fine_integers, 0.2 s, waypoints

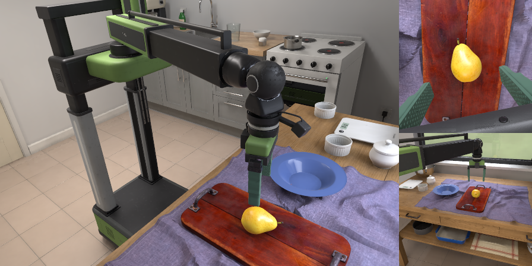R 884 -300 168, 0 0 -100, 27 -96 0, 101. Camera 1138 -790 614, -58 66 -48, 77 63 -6
88388,-29967,16796,-31093,-4330,41,10148

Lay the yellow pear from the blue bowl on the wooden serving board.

done
